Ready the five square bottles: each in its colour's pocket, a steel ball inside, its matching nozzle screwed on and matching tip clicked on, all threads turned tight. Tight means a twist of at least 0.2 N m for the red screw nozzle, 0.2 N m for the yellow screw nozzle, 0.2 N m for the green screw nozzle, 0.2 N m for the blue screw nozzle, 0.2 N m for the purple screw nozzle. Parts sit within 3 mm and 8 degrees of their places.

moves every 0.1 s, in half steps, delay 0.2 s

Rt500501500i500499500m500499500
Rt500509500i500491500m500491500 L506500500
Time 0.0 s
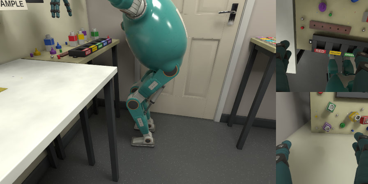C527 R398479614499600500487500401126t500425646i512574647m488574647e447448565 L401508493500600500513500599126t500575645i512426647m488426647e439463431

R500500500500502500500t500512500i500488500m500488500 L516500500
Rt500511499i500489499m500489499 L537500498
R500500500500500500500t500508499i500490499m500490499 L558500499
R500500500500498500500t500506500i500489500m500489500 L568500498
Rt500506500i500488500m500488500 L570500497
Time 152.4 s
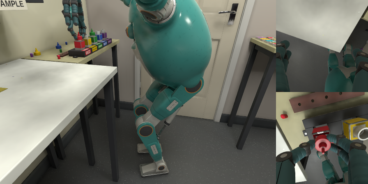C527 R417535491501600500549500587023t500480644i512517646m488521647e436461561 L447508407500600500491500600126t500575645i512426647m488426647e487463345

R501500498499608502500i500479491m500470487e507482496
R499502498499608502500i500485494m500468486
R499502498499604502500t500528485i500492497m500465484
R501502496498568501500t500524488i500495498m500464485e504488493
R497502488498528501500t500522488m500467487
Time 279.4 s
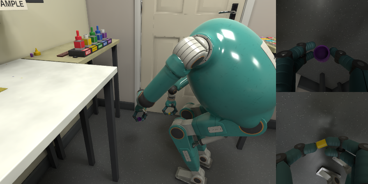C527 R569700539500600500599500514014t500482629i512514631m488512630e628604565 L504694513494600507409497458029t500524646i512479647m488478647e513605440

R500460500e503462495 L498462501e506458500
R500464500e501462496 L500464500e507458502
R502464499e501462496 L500462500e507458502
R502460499e501460498 L501460502e504458501
R500460500e501462498 L502460501e504460501
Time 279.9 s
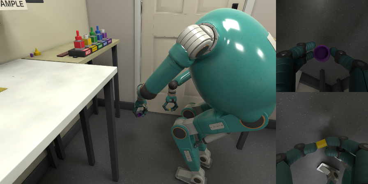C527 R569690539500600500599500514014t500482629i512514631m488512630e629594563 L505683513494600507409497458029t500524646i512479647m488478647e515594441

R498460501e501464498 L502462499e504460499
R500462500e501464496 L499462498e504460499
R500462500e501462498 L500462500e504460501
R500462500e501462498 L498462501e504460501
R502464499e501464496 L500464500e504460501
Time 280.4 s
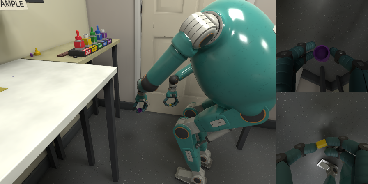C527 R569680539500600500599500514014t500482629i512514631m488512630e629583563 L505674513494600507409497458029t500524646i512479647m488478647e516582441

R502462499e501462496 L500462500e502458501
R500460500e499462498 L502460499e504458501
R500462500e499462496 L502464499e507458502
R502470499499500498500e498464492 L502472499e510458508
R502478499e497470490 L502478499e511462509
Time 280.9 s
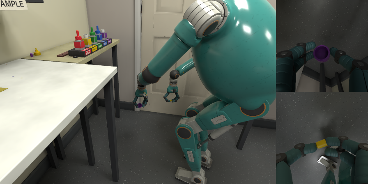C527 R569668539500600500599500514014t500482629i512514631m488512630e630573562 L505662513493600507409497458029t500524646i512479647m488478647e517571442

R501486498e500480494 L501486498499500498500e507476504
R503494497 Le502490501
L502498499
hold
L498498501
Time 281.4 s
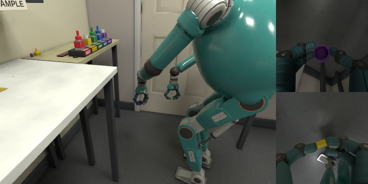C527 R570663538501600500599499514014t500482629i512514631m488512630e629566560 L505657512494600507409498458029t500524646i512479647m488478647e520563444

hold
hold
L498496501
L491490505
L480476510500502500500
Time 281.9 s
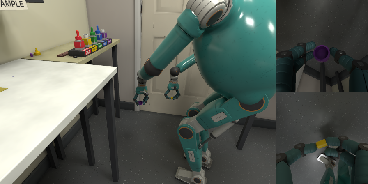C527 R570663538501600500599499514014t500482629i512514631m488512630e630566560 L505657512494600507409498458029t500524646i512479647m488478647e520563443

L467460515500506500500
L456442520500508500500e459466511
L449424524498510499500e448454514
L441406527498514499500e442446514
L440388525498518499500e438436509
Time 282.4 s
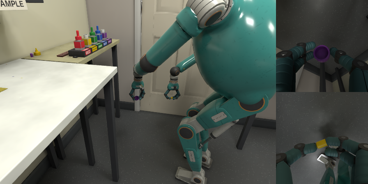C527 R570663538500600500599500514014t500482629i512514631m488512630e630566560 L497646516495600507407498462029t500524646i512479647m488478647e514559445

L440366523499520498500e433420506
R500500500 L445348517498524499500e430406501
L455332508498530499500e428396493
L467322494498534499500e431384482
L476316480498532499500e437374476
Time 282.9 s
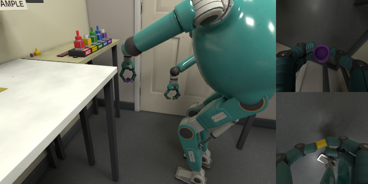C527 R570663538501600500599499514014t500482629i512514631m488512630e629566560 L482610522497600506402498481029t500524646i512479647m488478647e496539447

L485316469496528499500e449370466
L496320455496524499500e460368459
L508326440496522499500e471366446
L519338426496520499500e482374434
L527354418496520499500e493384429
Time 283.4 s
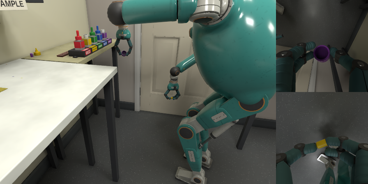C527 R570663538500600500599500514014t500482629i512514631m488512630e630566560 L477565516498600504400498506029t500524646i512479647m488478647e480505438

Re500502500 L534374414495516497500e502398425
L539390415497514497500e511412426
L540408419498512499500e516428429
L539426423496510499500e519440433
L537440432498510499500e521450440
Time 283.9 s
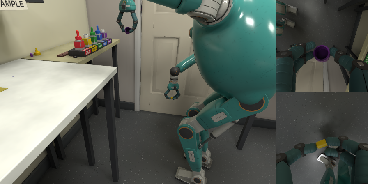C527 R570663538500600500599500514014t500482629i512514631m488512630e630566560 L486524491500600502403499524029t500524646i512479647m488478647e479475418

L532454442498508499500e519462449
L527466453498506499500e516474460
L520476466e512484470
L511486478e509490479
L504494491
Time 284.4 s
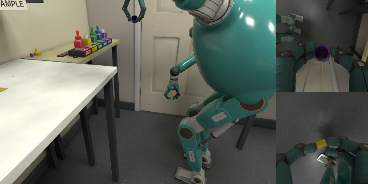C527 R570663538501600500599500514014t500482629i512514631m488512630e630566560 L495510475500600500405500531029t500524646i512479647m488478647e484462402

hold
L501500502498502501500
hold
L500500500500500500500
hold
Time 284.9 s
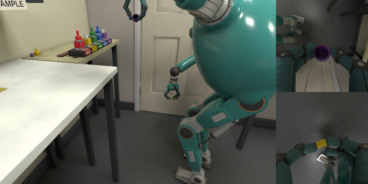C527 R570663538500600500599500514014t500482629i512514631m488512630e630566560 L497509473500600500405500532029t500524646i512479647m488478647e485461400

R494496502
R485490504
R474482509500498500500e479492514
R464476512499496502500e470486521
R454470515e465484522
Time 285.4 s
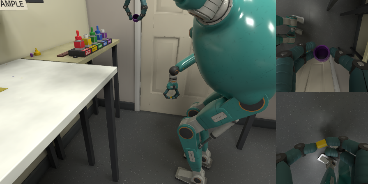C527 R568661539500600500599500514014t500482629i512514631m488512630e629566561 L497509473500600500405500532029t500524646i512479647m488478647e485461400

R446462515499498502500e459482524
R440452516498496501500e454476527
R435444520498496501500e446468531
R431434519499494502500e442462532
R427426522501494502500e441456533
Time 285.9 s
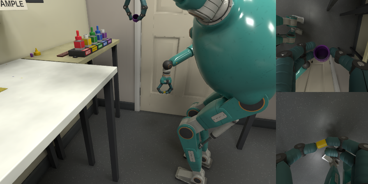C527 R553651543499600499598502517014t500482629i512514631m488512630e618561567 L496509473500600500405500532029t500524646i512479647m488478647e485461400

R425418521500494500500e436450532
R427408520500494500500e436442532
R431398519500494500500e439432533
R432392517500494500500e440426531
R438386515500494500500e443420526
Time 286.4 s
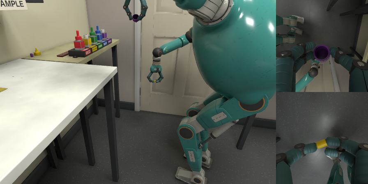C527 R535631549497600499597503522014t500482629i512514631m488512630e602548576 L496509473500600500405500532029t500524646i512479647m488478647e485461400

R444378513500492500500e448414522
R451374509502492499500e451410520
R458372507502494499500e457406516
R466370503501494498500e464404512
R475368501501494498500e471404508
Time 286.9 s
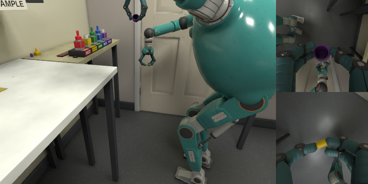C527 R517595553497600499596503529014t500482629i512514631m488512630e587525583 L496509473500600500405500532029t500524646i512479647m488478647e485461400

R485370498501496498500e481404505
R493372496501496498500e486406502
R500378492501494498500e494412500
R506384490e499416496
R509388489499496498500e505420495
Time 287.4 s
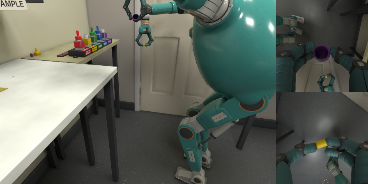C527 R512559552498600501594502534014t500482629i512514631m488512630e580499585 L496509473500600500405500532029t500524646i512479647m488478647e485461400

R517398487499496498500e509424494
R519408486499496498500e512430491
R521416486e512438491
R523428485499498498500e514450492
R520432488499496498500e514454492
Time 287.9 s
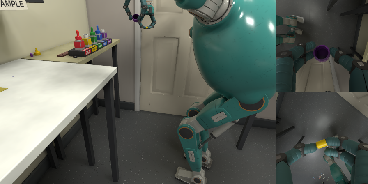C527 R516532549499600500593501537014t500482629i512514631m488512630e582477584 L496509473500600500405500532029t500524646i512479647m488478647e485460400

R520446488e512464492 L500500500
R518454489e513470494
R514468492e509478495
R511476495500498500500e508486498
R506486498e503490497
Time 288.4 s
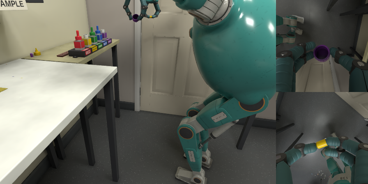C527 R522514545500600500592500539014t500482629i512514631m488512630e586465582 L496509473500600500405500532029t500524646i512479647m488478647e485461400

R502494499
hold
hold
hold
B505500505
B514499515
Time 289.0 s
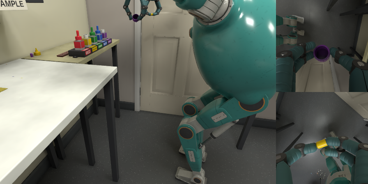C527 R523512545500600500592500540014t500482629i512514631m488512630e587463582 L496509473500600500405500532029t500524646i512479647m488478647e485461400

B525498529
B536498541
B545498552
B553498560
B559498567
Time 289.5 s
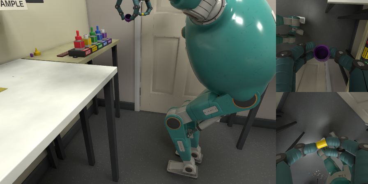C527 R504511543499600500587500549014t500482629i512514631m488512630e568463585 L485509469500600500402500522029t500524646i512479647m488478647e482461396

B562499572
B564499574
B564499574
B562499572
B557499567
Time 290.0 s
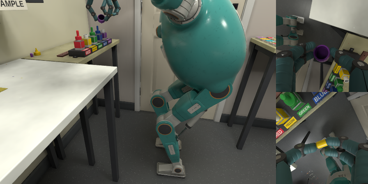C527 R454512528500600500571500570014t500482629i512514631m488512630e507463586 L455509452500600500400500495029t500524646i512479647m488478647e472461381

B551499559
B544498550
B535498540
B524499529
B513499516
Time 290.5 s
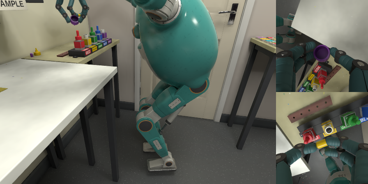C527 R415512505500600500553500585014t500482629i512514631m488512630e451463573 L434509431500600500404500473029t500524646i512479647m488478647e467461365

hold
hold
hold
hold
hold
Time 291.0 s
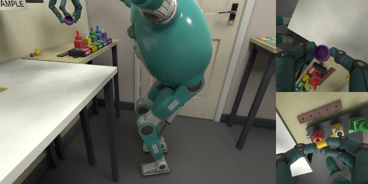C527 R410511500500600500550500587014t500482629i512514631m488512630e439463568 L432509427500600500405500469029t500524646i512479647m488478647e466461362

hold
hold
R498500509 L503500510
R493500521 L504500524
R486500539 L506500546502498501500
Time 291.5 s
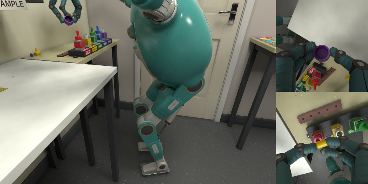C527 R410512500500600500550500587014t500482629i512514631m488512630e439463568 L432509427500600500405500469029t500524646i512479647m488478647e466461362

R480500557 L506500567503498503500
R478500570500498500500 L504500584503496503500
R476500579 L503500593505496503500
R475500584 L497500596505496503500e459482571
R477500583 L491500596505496503500m500501500e463482577
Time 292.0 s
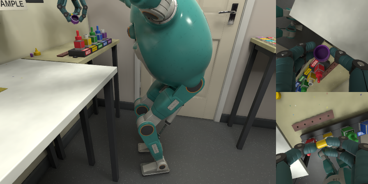C527 R406512512500600500549500587014t500482629i512514631m488512630e443465576 L433509441498600501406499467029t500524646i512479647m488478647e459458371

R479506582 L485500595505498503500
R479512582500498500500 L478500595505498503500
R481522582 L469500591505496505500
R486532578502498499500 L462502589505496505500
R488542572e531508529 L455502585505496505500
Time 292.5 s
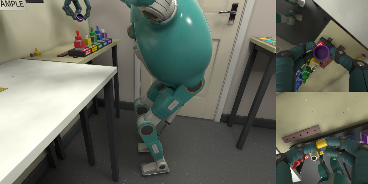C527 R399513538500600499548501588014t500482629i512514631m488512630e451468588 L429509471496600506407498464029t500524646i512479647m488477647e449455392

R491550567e528512528 L449504580
R494558560e526518526 L441514572503496503500
R496568553500498500500 L435524567505496505500
R498572544 L435538559505496505500
R500576539 L434546553505496505500
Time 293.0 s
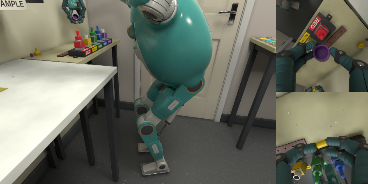C527 R397525555500600500548500588014t500482629i512514631m488512630e459473596 L416510491493599508408496461029t500524646i512479647m488477647e443458415

R503580532 L434554547505496505500
R503580526 L437560542505496505500
R503574518 L439566535505498505500
R501564512 L440570531505498505500
R501546504498498501500 L445576525504496505500
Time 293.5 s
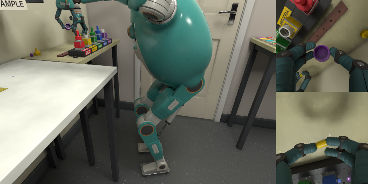C527 R397549566500600501547499588014t500482629i512514631m488512630e462478600 L397526507489599513410495457029t500524646i512479647m488477647e440469432

R501528502 L450578522
R500512500 L461574517
L474568511
L485550504
L492530502
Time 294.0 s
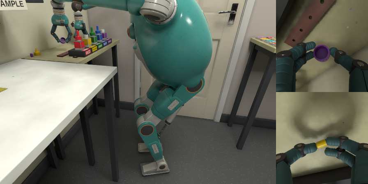C527 R397558567500600500546500589014t500482629i512514631m488512630e462481600 L384546513486598514411494455029t500524646i512479647m488477647e441485447

L496512501
hold
L500500500
hold
R500502500 L498502501
R500508500 L495508504497500497500
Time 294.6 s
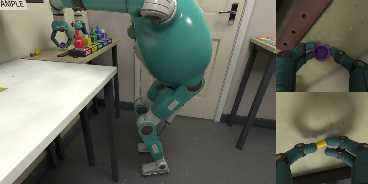C527 R397558567500600500546500589014t500482629i512514631m488512630e462481600 L382552513486598514411494455029t500524646i512479647m488477647e442491451

R500514500 L499516502492500494500
R499516502 L504516501495500495500
R500512500 L502512499
R499508498 L499508498
R500506500 L500506500
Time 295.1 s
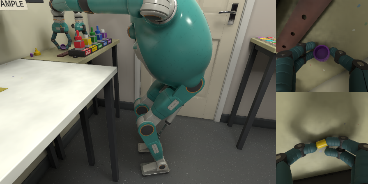C527 R397560568500600500546500589014t500482629i512514631m488512630e461482600 L382555513489599511411495456029t500524646i512479647m488477647e446495459

L500504500
hold
L500502500
hold
hold
L501502498
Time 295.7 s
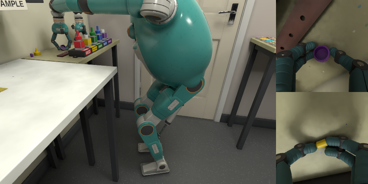C527 R397562567500600500546500589014t500482629i512514631m488512630e461483600 L382556513489599511411495455028t500524646i512479647m488477647e446495459

R500502500 L505502495
L505502495
L505500495
L505502495
L505502495
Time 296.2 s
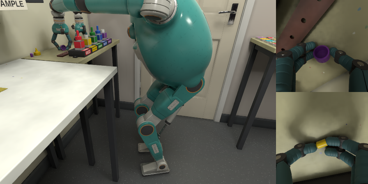C527 R397562567500600500546500589014t500482629i512514631m488512630e461483600 L383556512489599511411495455028t500524646i512479647m488477647e444494455

L505502495
hold
L501500498
hold
hold
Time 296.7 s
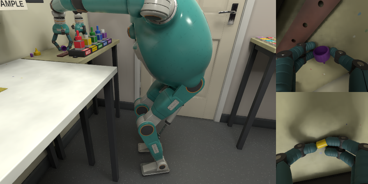C527 R397562567500600500546500589014t500482629i512514631m488512630e461483600 L384556511489599511411495455028t500524646i512479647m488477647e442493451

hold
R500500500500502500500t500501500i500499500
Rt500501500i500499500 L500500500498502501500t500499500m500501500
Rt500498500i500502500m500502500 Lt500502500i500498500m500498500
Rt500497500i500503500m500503500 L500500500500498500500t500503500i500497500m500497500
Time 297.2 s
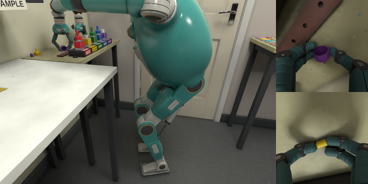C527 R397562567500600500547500588014t500482630i512515631m488512630e461483600 L384556511489599511411495456028t500524646i512479647m488477647e442493450

Rt500495500i500504500m500505500 Lt500505500i500495500m500495500
Rt500493500i500507500m500509500 Lt500505500i500493500m500494500
Rt500495500 Li500495500
Lm500498500
hold
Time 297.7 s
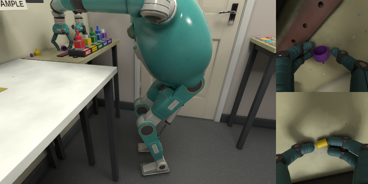C527 R397562567500600500547500588026t500476629i512520631m488519630e461483600 L384556511489599511411495455040t500529646i512473647m488472647e442493450

Li500499500
R500494500t500501500e499492498 L500494500
R500488500 L500488500
R500478500 L500478500
R500472500 L500472500m500500499
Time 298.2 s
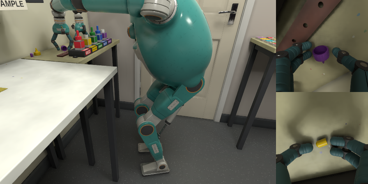C527 R397561567500600500547500588031t500475629i512523631m488522630e461482600 L384555511489599511411495455042t500530646i512471647m488471647e442492450

R500470500 L498470501
R500476500 L500474500
R500486500 L500486500
R500494500
L500500500
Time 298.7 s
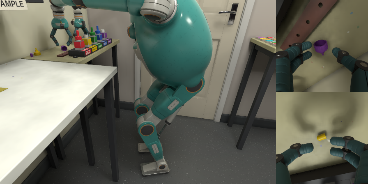C527 R397554567500600500547500588030t500476629i512523631m488522630e462480600 L384549511489599511411495455042t500530646i512471647m488471646e442489451

hold
L500498500
L502488499
L504476499
L514458496
L525440493
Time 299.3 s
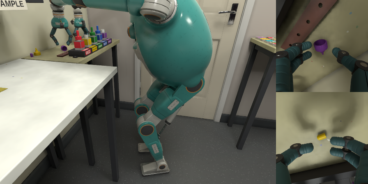C527 R397554567500600500547500588030t500476629i512523631m488522630e462480600 L384547511489599511411495455042t500530646i512471647m488471646e442488450

L538426488499502498500
L551424482
L560426477498506499500
L565430472498510499500
L568436467497512497500
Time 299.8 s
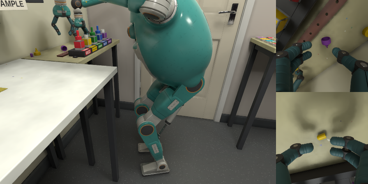C527 R397554567500600500547500588030t500476629i512523631m488522630e462480600 L392531508489599511410495456042t500530646i512471647m488471646e440475440

L570442462497512497500e510446445
L571450458497512497500e513450442
L574456451497512497500e512462439
L572466443495512497500
L569474435495512497500
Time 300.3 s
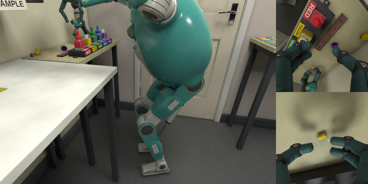C527 R397554567500600500547500588030t500476629i512523631m488522630e462480600 L411514499491599509406495465042t500530646i512471647m488471646e442460423

L566486430497512497500
L562494425497512497500
L557500420497512497500
L552500417497512497500
L545500413495510497500
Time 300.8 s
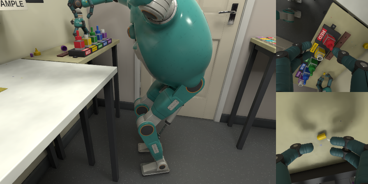C527 R397554567500600500547500588030t500476629i512523631m488522630e462480601 L429508483493599508403495475042t500530646i512471647m488471646e446455403

L540500410495510497500
L535502409497512497500
L531500409497512497500e546508419
L524500406495512497500e553510419
L522500405495512497500e557514422
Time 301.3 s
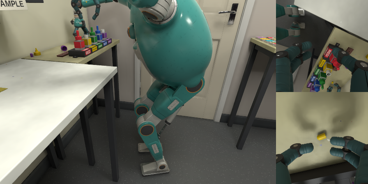C527 R397554567500600500547500588030t500476629i512523631m488522630e462480601 L442508459495600505401496486042t500530646i512471647m488471646e454456379

L517500404497512497500
L513500403497512497500
L509502402495510497500
L507500405496510499500
L505498414496510499500
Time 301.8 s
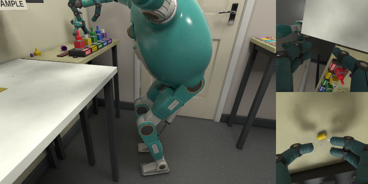C527 R397554567500600500547500588030t500476629i512523631m488522630e462480600 L448508430498600503400499499042t500530646i512471647m488471646e471461358

L503498427498510499500
L498500449498506499500
L498502469498504499500
L498500486
hold
